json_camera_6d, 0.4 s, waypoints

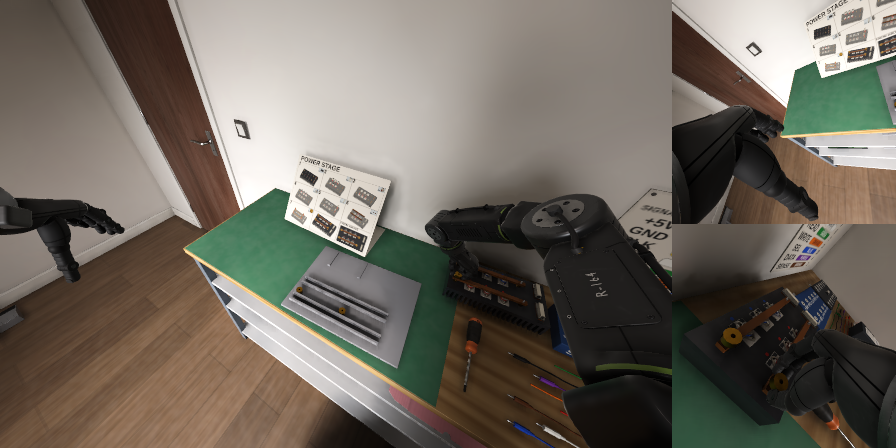R 386 156 707, 0 77 64, 92 24 -30, 18, tips 12 24 104, 21 54 106, 6 55 106, -8 35 48, -18 35 43. L -377 40 351, 0 76 65, 13 64 -75, 81, tips 13 10 103, 18 -89 104, 3 -90 105, -11 -90 102, -24 -88 86. Base. Camera 664, 0 -76 -65
{"right": {"position": [0.386, 0.156, 0.707], "rotation": [0.382, -0.594, 0.708, 0.924, 0.242, -0.295], "gripper": 0.018, "thumb": [0.012, 0.024, 0.104], "index": [0.021, 0.054, 0.106], "middle": [0.006, 0.055, 0.106], "ring": [-0.008, 0.035, 0.048], "little": [-0.018, 0.035, 0.043]}, "left": {"position": [-0.377, 0.040, 0.351], "rotation": [0.992, -0.084, 0.098, 0.129, 0.644, -0.754], "gripper": 0.081, "thumb": [0.013, 0.010, 0.103], "index": [0.018, -0.089, 0.104], "middle": [0.003, -0.090, 0.105], "ring": [-0.011, -0.090, 0.102], "little": [-0.024, -0.088, 0.086]}, "base": [0.000, 0.000, 0.000]}

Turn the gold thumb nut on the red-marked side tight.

{"right": {"position": [0.385, 0.157, 0.706], "rotation": [-0.500, -0.557, 0.663, 0.866, -0.324, 0.380], "gripper": 0.023, "thumb": [0.012, 0.022, 0.104], "index": [0.021, 0.058, 0.106], "middle": [0.006, 0.058, 0.105], "ring": [-0.008, 0.034, 0.051], "little": [-0.018, 0.035, 0.045]}, "left": {"position": [-0.377, 0.041, 0.351], "rotation": [0.992, -0.084, 0.098, 0.129, 0.644, -0.754], "gripper": 0.081, "thumb": [0.013, 0.010, 0.103], "index": [0.018, -0.089, 0.104], "middle": [0.003, -0.090, 0.105], "ring": [-0.011, -0.090, 0.102], "little": [-0.024, -0.088, 0.086]}, "base": [0.000, 0.000, 0.000]}
